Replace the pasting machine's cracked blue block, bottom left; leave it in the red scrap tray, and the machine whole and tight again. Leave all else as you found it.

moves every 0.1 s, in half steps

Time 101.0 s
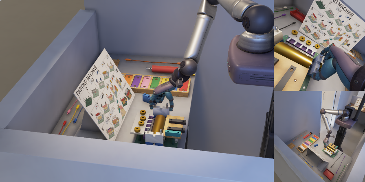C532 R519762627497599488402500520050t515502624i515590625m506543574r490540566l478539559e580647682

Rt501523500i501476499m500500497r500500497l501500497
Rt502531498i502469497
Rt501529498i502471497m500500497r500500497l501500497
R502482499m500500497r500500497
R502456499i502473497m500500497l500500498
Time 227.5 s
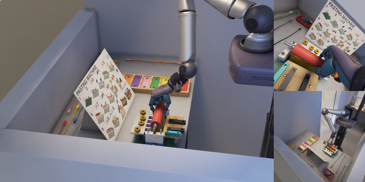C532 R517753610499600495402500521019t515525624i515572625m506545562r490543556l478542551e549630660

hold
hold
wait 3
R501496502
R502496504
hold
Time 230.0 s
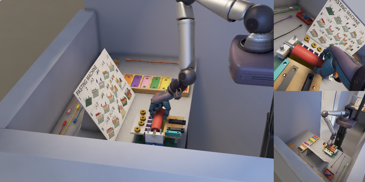C532 R517762610499600496402500521022t515522624i515574625m506545562r490543556l478542551e547638659

R502456499t500496500i500505500
R506422499t500489500i500509500m500499505r500498503l501498502e513424500
R524408495502500499500t500491500i500507500m500499506l500499503e518412500
R547418487t500496500i500501500m500500506r500498507l500498506
R575454480504500498500m500500506r500500504
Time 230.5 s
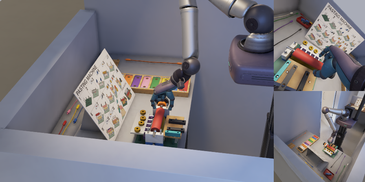C532 R521747609499600497402500521034t515513624i515581625m506544569r490541561l478539556e549625659

R592492474504500500500m500500505r500500503l500500503
R590536475506500499500m500499504r500500502l501500502
R574560478r500500502e483604502
R546554485504500498500m500500501r500500502
Rr500500502l500500501
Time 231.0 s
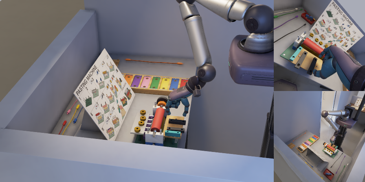C532 R536754605500600500402500521033t515513624i515580625m506543574r490541565l479539559e547638659

R510510497
Rr500499501
hold
hold
R502510499t500488500i500512500
R502522499t500482500i500519500
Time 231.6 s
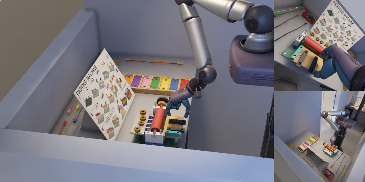C532 R537756605500600500402500521043t515507624i515587626m506544574r490540566l478539559e546640659

R502530499
R500528500
R500526500
R503524501
R503522501500502500500
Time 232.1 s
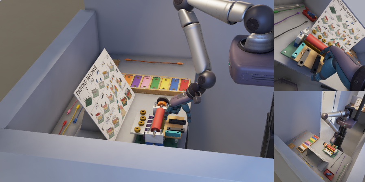C532 R536761605500600500402500521060t515495624i515598625m506544574r490540566l478539559e546645658

R502518499
hold
hold
hold
R503500501
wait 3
Rt500507500i500493500
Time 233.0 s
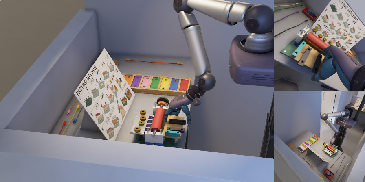C532 R536764605500600500402500522060t515495624i515598625m506544574r490540566l478539559e545648658

Ri500488500
Rt500507500i500495500
Rt500506500i500495500
Rt500510501i500492501m500500499r500500499l501500499
Rt501517500i501483500m500500497r500500497l501500497
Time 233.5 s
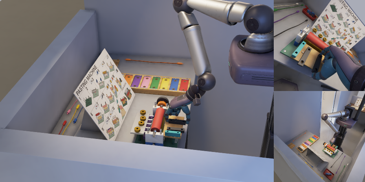C532 R536764605500600500402500522049t515503624i515590625m506544574r490540566l479539559e545648658

R502494499t502524499i502476499
R501466502t501523499m500500497r500500497l501500497e507470510
R496434509t501524499i502476499m500500497r500500497
R477416534i501476498m500500497r500500497l500500498
R458418559500498500500m500500497r500500497l500500498
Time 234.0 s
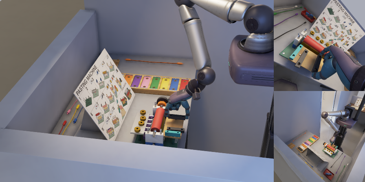C532 R535756606500600500402500522047t515504624i515589626m506544569r490540561l479539555e547639660

R440430582
R435446593500496500500m500500497r500501497l500501498
R434472596e551420517
R440494589m500500497l500501498e540460518
R459506561
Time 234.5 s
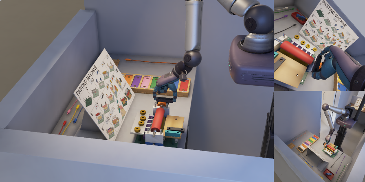C532 R522746624500600500402500520047t515504624i515589625m506544565r490540557l479540552e557617663

Rm500501498r499501499l500501499
hold
hold
Rr500502499
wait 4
R501500497
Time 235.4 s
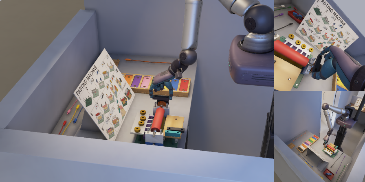C532 R519747628500600500402500520048t515504624i515589625m506545563r490543556l478541551e558617664

hold
hold
hold
R504506494
R505512488500498500500
R505518488t500524498
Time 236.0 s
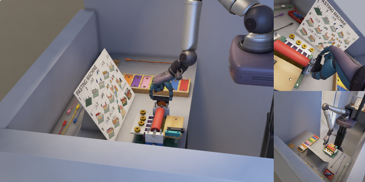C532 R519748628500600500402500520048t515504624i515589625m506545563r490543556l478541551e557618664

R503522492
R501522497
R502522499
R502516499
R502508499
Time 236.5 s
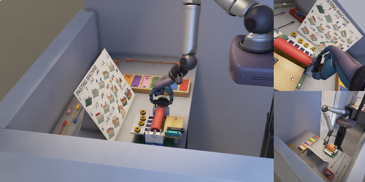C532 R519753627500600500402500519048t514504624i515589625m506545563r490543556l478541551e556623664

hold
hold
hold
R502502499500502500500
R502508499
R502522499
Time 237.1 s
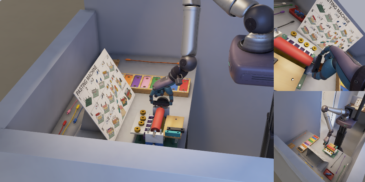C532 R519754627500600500402500520048t514504624i515589625m506545563r490543556l478541551e555624664

R502532499
R502526499
hold
hold
hold
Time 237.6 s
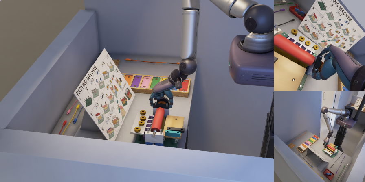C532 R519757627500600500402500520048t514503624i515588625m506545563r490543556l478541551e554628665

Rt501519500i501483500
Rt500506500i500494500
R504498500t500499500i500501500
R504490498t500497500i500503500
R505456497t500495500i500505500e509456495
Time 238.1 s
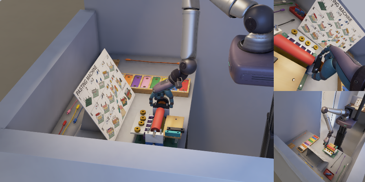C532 R520757626500600500402500520053t514500624i514591625m506545563r490543556l478541551e554628665

R505422488t501492500i501509500m500499505r500498504l500499501e514426488
R518422460t501495500i501506500m500498507r500499504l501498505
R532446426m500499507r500498507l500499504
R542482401500498500500m500500506l500499503
R545504390r500501503l500500502
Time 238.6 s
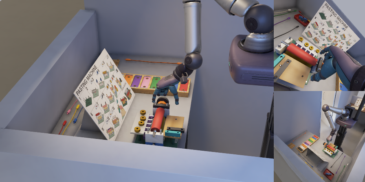C532 R524746614500600500402500519061t515494624i515598625m506543572r490540563l478539556e552619660

R548518386500498500500t501501500m500500503r500500502e435580456
R550524385500498500500r500500502l501500502e434590453
R545538394500496500500e440608448
R540550410l500500502
R527544442
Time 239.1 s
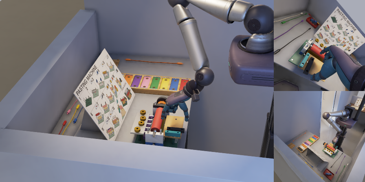C532 R533753592500600500402500518060t515495624i515598625m506543574r490541565l478539559e539638650

Rl500500501
hold
R504502498
hold
hold
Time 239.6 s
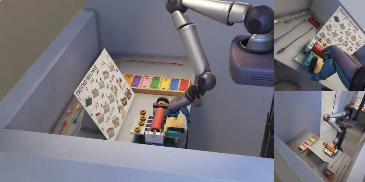C532 R534755590500600500402500517060t515495624i515598625m506543574r490541566l478539559e537644647

R500520500
R500538500
R500548500
R501544502
R501528502
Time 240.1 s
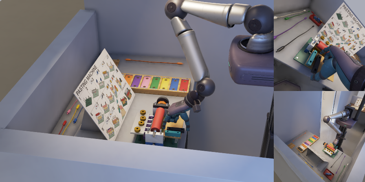C532 R533763590500600500402500517060t515495624i515598625m506543574r490541566l478539559e536649646

R503514501
hold
hold
hold
Rt500507500i500494500
Ri500488500
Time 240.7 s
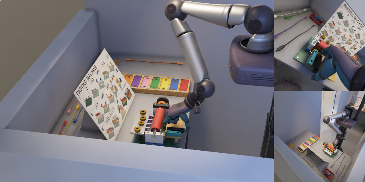C532 R533764590500600500402500517054t516499624i515594626m506543574r490541566l478539559e536651646

Rt500507500
Rt500506500i500496500
Rt500511501i500495501m500500499
Rt500518500i501486500m500500497r500500497l501500498
R502494499t501524499i502476499
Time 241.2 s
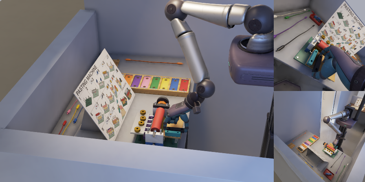C532 R533764590500600500402500517047t515504624i515590625m506543572r490541564l479539558e536651646

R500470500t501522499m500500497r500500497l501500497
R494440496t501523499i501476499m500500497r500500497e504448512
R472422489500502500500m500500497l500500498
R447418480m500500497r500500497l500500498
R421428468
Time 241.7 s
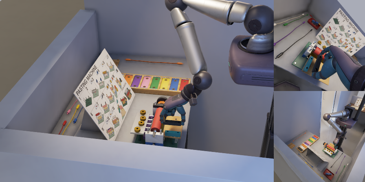C532 R528751588500600500402500518047t515504624i515589626m506543567r490540560l479540554e536640646

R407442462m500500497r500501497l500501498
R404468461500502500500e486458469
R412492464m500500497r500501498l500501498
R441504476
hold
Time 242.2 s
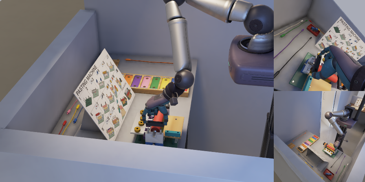C532 R510747581501600500402501519047t515504624i515589626m507543564r490542557l478541552e533631640

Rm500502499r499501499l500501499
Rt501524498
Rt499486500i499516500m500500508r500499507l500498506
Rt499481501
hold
